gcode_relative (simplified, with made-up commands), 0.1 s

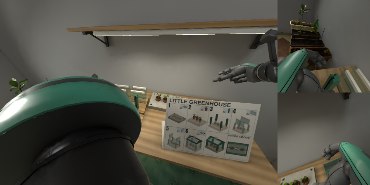R 588 226 369, -12 73 -67, 99 15 -1, 66, tips 15 6 124, 24 87 126, 6 87 125, -10 40 66, -22 39 60. L 82 708 194, 58 54 -61, 69 -72 1, 64, tips 15 -7 124, 24 -86 126, 7 -87 126, -10 -40 66, -21 -39 60. Base. Head 60 35. Camera 64 75 587, 39 70 -60, 86 -51 -4

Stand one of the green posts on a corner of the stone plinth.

T1 G91 G1 X0.0 Y0.0 Z0.0 A0.0 B0.0 C0.0 S65.2
T1 M100 (thumb) -0.1 2.2 0.0
T1 M100 (index) 0.8 -1.3 0.0
T1 M100 (middle) 0.0 -1.5 0.0
T2 G91 G1 X2.3 Y2.6 Z-3.5 A0.0 B0.0 C0.0 S62.8
T2 M100 (thumb) 0.0 -1.4 0.0
T2 M100 (index) 0.0 1.1 0.0
T2 M100 (middle) 0.0 1.6 0.0
